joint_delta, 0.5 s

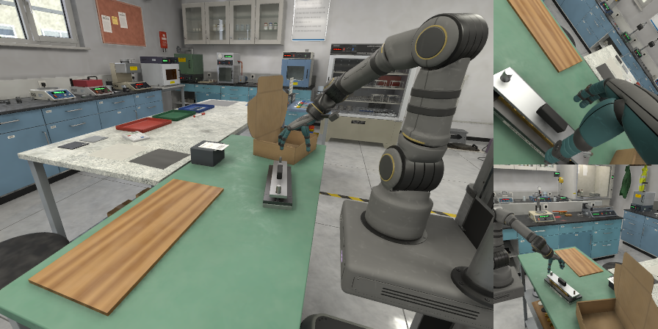R joints 74 -11 23 129 49 52 -89, 346 -179 960, 1 -2 -100, 98 18 1, 75, tips 13 -5 105, 18 83 105, 4 83 105. Torso joints 480. Base. Camera 253 618 1224, 29 -88 -39, -95 -32 2

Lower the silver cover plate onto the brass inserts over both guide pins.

R512448464505486569501501t500500500i500500500m500500500 B500500500
